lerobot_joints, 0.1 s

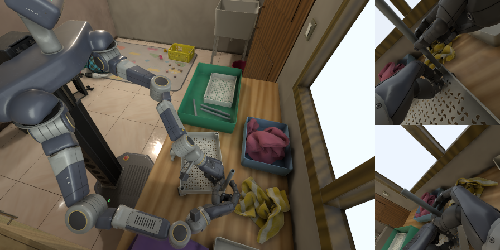R joints 51 55 -63 50 134 -49 -2, 667 -247 167, 18 98 -8, 98 -18 -5, 16, tips 15 32 123, 24 63 125, 6 63 124, -10 40 65, -21 39 59. L joints -25 77 -87 32 40 -54 66, 630 -201 60, 14 -5 -99, -98 15 -14, 0, tips 15 -47 123, 24 -54 126, 7 -55 125, -10 -41 62, -22 -39 57. Torso joints 574. Base. Camera 547 -509 788, -7 64 -76, 99 12 1
{"right_j1.pos": 50.7, "right_j2.pos": 54.9, "right_j3.pos": -63.2, "right_j4.pos": 50.4, "right_j5.pos": 134.2, "right_j6.pos": -49.5, "right_j7.pos": -2.2, "right_grip.pos": 17, "right_thumb_x.pos": 15.4, "right_thumb_y.pos": 31.9, "right_thumb_z.pos": 123.1, "right_index_x.pos": 23.6, "right_index_y.pos": 62.8, "right_index_z.pos": 124.9, "right_middle_x.pos": 6.2, "right_middle_y.pos": 63.2, "right_middle_z.pos": 124.1, "right_ring_x.pos": -9.8, "right_ring_y.pos": 40.4, "right_ring_z.pos": 65.4, "right_little_x.pos": -21.1, "right_little_y.pos": 38.9, "right_little_z.pos": 58.7, "left_j1.pos": -25.5, "left_j2.pos": 76.8, "left_j3.pos": -86.9, "left_j4.pos": 31.7, "left_j5.pos": 40.3, "left_j6.pos": -53.6, "left_j7.pos": 65.9, "left_grip.pos": 0, "left_thumb_x.pos": 15.3, "left_thumb_y.pos": -47.1, "left_thumb_z.pos": 122.9, "left_index_x.pos": 24.0, "left_index_y.pos": -53.7, "left_index_z.pos": 126.1, "left_middle_x.pos": 6.7, "left_middle_y.pos": -54.6, "left_middle_z.pos": 125.3, "left_ring_x.pos": -9.9, "left_ring_y.pos": -40.8, "left_ring_z.pos": 62.1, "left_little_x.pos": -21.7, "left_little_y.pos": -39.3, "left_little_z.pos": 56.6, "t1.pos": 573.7, "forward.pos": 0.0, "left.pos": 0.0, "turn_left.pos": 0.0}

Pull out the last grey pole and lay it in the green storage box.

{"right_j1.pos": 50.3, "right_j2.pos": 55.3, "right_j3.pos": -63.0, "right_j4.pos": 49.9, "right_j5.pos": 134.3, "right_j6.pos": -49.5, "right_j7.pos": -2.1, "right_grip.pos": 21, "right_thumb_x.pos": 14.5, "right_thumb_y.pos": 25.7, "right_thumb_z.pos": 124.6, "right_index_x.pos": 23.8, "right_index_y.pos": 60.0, "right_index_z.pos": 125.1, "right_middle_x.pos": 6.2, "right_middle_y.pos": 60.3, "right_middle_z.pos": 125.6, "right_ring_x.pos": -9.8, "right_ring_y.pos": 40.5, "right_ring_z.pos": 66.6, "right_little_x.pos": -20.9, "right_little_y.pos": 39.0, "right_little_z.pos": 59.3, "left_j1.pos": -26.5, "left_j2.pos": 75.5, "left_j3.pos": -87.1, "left_j4.pos": 29.4, "left_j5.pos": 40.9, "left_j6.pos": -52.6, "left_j7.pos": 65.2, "left_grip.pos": 0, "left_thumb_x.pos": 15.8, "left_thumb_y.pos": -44.6, "left_thumb_z.pos": 123.8, "left_index_x.pos": 22.9, "left_index_y.pos": -49.6, "left_index_z.pos": 124.7, "left_middle_x.pos": 6.5, "left_middle_y.pos": -51.9, "left_middle_z.pos": 124.5, "left_ring_x.pos": -9.9, "left_ring_y.pos": -40.9, "left_ring_z.pos": 61.9, "left_little_x.pos": -21.4, "left_little_y.pos": -39.3, "left_little_z.pos": 56.6, "t1.pos": 572.7, "forward.pos": 0.0, "left.pos": 0.0, "turn_left.pos": 0.0}
